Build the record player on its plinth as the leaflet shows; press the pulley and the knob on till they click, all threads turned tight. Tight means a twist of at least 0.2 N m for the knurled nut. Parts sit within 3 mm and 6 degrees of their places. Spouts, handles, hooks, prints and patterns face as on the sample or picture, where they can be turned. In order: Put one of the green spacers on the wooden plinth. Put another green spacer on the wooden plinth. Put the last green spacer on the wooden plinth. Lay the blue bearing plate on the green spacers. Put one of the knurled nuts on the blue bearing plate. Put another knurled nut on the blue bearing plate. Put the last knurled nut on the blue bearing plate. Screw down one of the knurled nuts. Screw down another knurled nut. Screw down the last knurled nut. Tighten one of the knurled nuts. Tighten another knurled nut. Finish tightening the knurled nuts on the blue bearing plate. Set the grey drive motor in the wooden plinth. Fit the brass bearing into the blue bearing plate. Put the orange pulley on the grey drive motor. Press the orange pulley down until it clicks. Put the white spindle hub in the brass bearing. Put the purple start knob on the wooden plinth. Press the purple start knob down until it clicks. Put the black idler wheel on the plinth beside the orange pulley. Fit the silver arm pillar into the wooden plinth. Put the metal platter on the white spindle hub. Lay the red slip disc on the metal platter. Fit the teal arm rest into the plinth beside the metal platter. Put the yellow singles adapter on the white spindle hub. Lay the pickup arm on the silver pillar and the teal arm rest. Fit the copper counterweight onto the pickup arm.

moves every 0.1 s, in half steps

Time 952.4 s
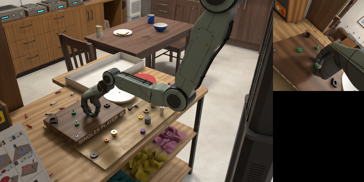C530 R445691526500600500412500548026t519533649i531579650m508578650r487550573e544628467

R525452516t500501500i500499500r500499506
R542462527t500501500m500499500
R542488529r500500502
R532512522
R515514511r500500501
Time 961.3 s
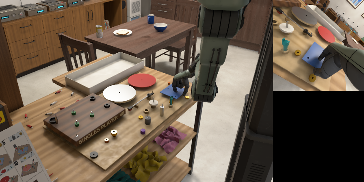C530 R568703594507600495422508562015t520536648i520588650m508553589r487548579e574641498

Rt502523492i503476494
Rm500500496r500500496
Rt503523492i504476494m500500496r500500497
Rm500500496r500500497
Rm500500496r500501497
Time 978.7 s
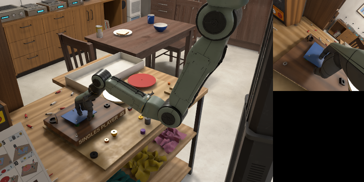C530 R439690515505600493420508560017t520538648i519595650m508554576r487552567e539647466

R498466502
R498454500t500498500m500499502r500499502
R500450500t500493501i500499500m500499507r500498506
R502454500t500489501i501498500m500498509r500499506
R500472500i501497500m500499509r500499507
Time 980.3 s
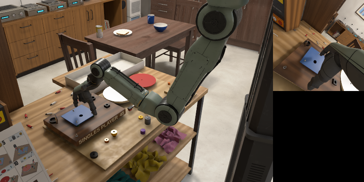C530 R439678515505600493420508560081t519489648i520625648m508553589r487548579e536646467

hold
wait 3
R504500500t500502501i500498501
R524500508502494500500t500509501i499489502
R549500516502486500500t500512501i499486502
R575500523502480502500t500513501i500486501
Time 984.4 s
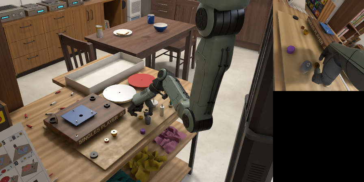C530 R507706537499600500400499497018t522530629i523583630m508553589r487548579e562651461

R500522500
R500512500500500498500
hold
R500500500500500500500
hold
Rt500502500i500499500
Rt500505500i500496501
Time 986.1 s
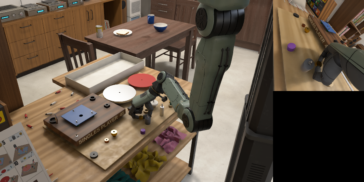C530 R507709537500600500400500497009t523536628i524574630m508553585r487548576e562651461

Rm500500496r500500497
R498496500t500505498m500500496r500500497
R482480499m500500496r500501497
R462458497m500500496r500501497
R444440496
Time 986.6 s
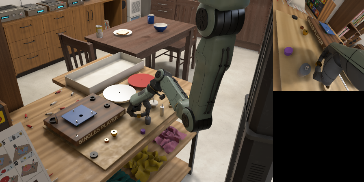C530 R503705537500600500400500497008t522536628i524574631m508553579r487549571e562651462

R432430495m500501497r500501497
R420430494
R412440494
R406456493r500502499
R400470493
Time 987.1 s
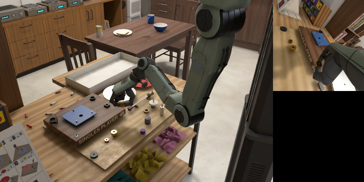C530 R480688535501600500400501497008t522536628i524574631m508554576r487551568e554650470

R396484493
R394494492
R394500492
R394500492
R394500492
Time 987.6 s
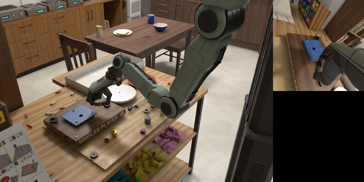C530 R451686533501600500400501497008t522536628i524574631m508554576r487552568e539645479

R394500494
R396500495
R402500493
R420500494
R442500498
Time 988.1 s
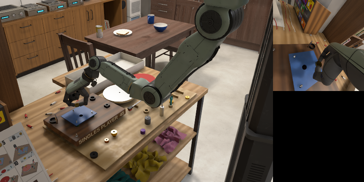C530 R424686531501600499400501497008t522536628i524574631m508554576r487552568e522636485

R470500500
hold
hold
hold
hold
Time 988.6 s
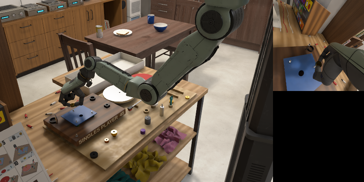C530 R420686531500600500400500497008t522536628i524574631m508554576r487552568e519634486

hold
R500514502
R500528502
R500528502
R500520500
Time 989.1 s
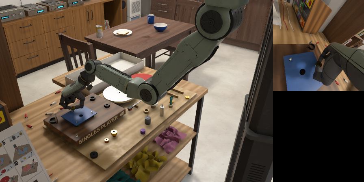C530 R420691531500600500400500497008t522536628i524574631m508554576r487552568e519634486

R500510500
hold
hold
R500506500
R500510500
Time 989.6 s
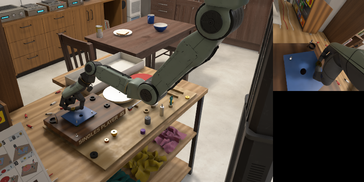C530 R420693531500600500400500497008t523537628i524574631m508554576r487552568e519634486

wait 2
Rt500503499i501495498
Rt500501500i500498500
Rt500499500i500501500
hold
Rt500499500
R502496502t500499500i500501500
R508478503t500496501i500503500
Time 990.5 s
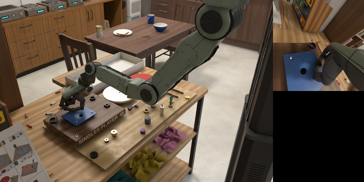C530 R420693531500600500400500497011t523535628i524576631m508554576r487552568e519634486

R522460506500502500500t500494500i499508499m500499504r500498503
R553470518500504500500t500496500m500499508r500497507
R584488528500506500500i499504500m500498509r500497508
R598500531498508500500i500500501m500500507r500499507
R600502533498508500500m500500505r500500505
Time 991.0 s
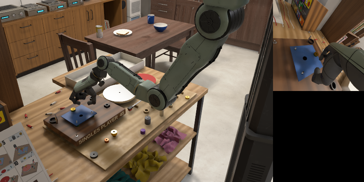C530 R436687537499600500400499502019t523530629i523584630m508552586r487549576e530640484

R600502533500506498500i500499500r500500503
R598502533500506498500m500500502
R598502533500508498500r500500501
R600502533498508498500
R600500533498508498500
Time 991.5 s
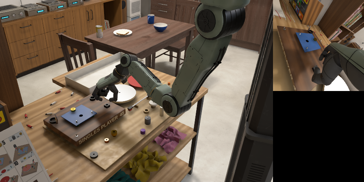C530 R464687546499600500400499509018t523530629i523583630m508552589r487549579e545646480

R600500535500508498500
R600502533500508498500
R600502533500506498500
R600502535500506498500
R598500533500508498500
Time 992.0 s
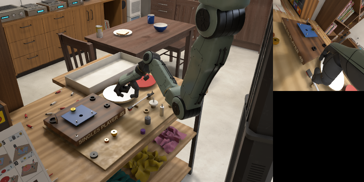C530 R491687555499600500401499516018t523530629i523583630m508552589r487549580e555648478

R598502533500508498500
R600502533500508498500
R600500533498508498500
R600500535498508498500
R600500535500506498500
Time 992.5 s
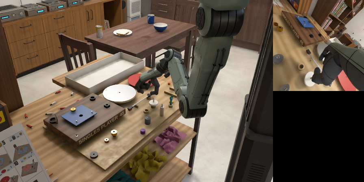C530 R519687564499600500403499524018t523530629i523583630m508552589r487549580e561648479

R598500533500506498500
R598504533500508498500
R598510533500508498500
R590526530500506498500
R576542525500506498500
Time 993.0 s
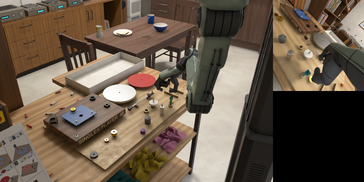C530 R545690573499600500405499530018t523530629i523583630m508552589r487549580e568646485

R549550516
R522546508500502498500
R506528502
hold
hold
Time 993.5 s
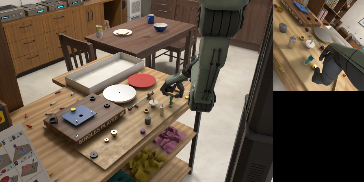C530 R552699576500600500405500532018t523530629i523583630m508552589r487549580e570646486

hold
R500516502
R500534502
R500538502
R500532502
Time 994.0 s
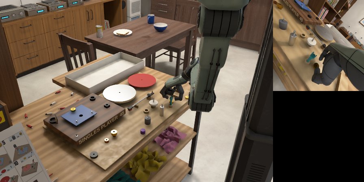C530 R552705576500600500405500532018t523530629i523583630m508552589r487549580e570646487

R500528502
R500522500
R500512500
hold
hold
Rt499502500i500498500
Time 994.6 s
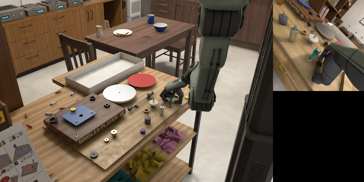C530 R552710577500600500405500532018t523530629i523583630m508552589r487549580e570645487

Rt500505500i501495500
hold
Rt500503500i501495500
Ri500495500
Rt499501500i500495500
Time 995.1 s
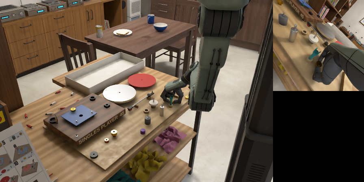C530 R552710577500600500405500532010t522534629i524576631m508552589r487549580e570645487

Rt500498500i500500499
Rt500501499i500499499m500500498r500500498
Rt501504498i501497498m500500496r500500496
Rt501505498
Rt501505498i501494498m500500496r500500497
